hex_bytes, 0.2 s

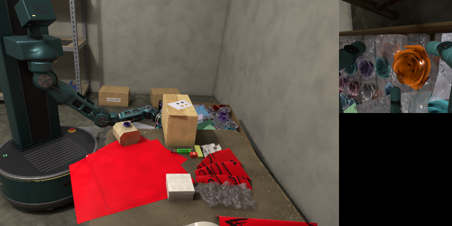R 100 732 1189, 57 73 -37, -60 68 43, 100, tips 0 -58 152, 50 29 152, -51 29 152. Camera 1064, 3 42 91, 100 -8 0

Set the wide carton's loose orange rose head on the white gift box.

7E983388C8118337E953C800800800800800800800800800
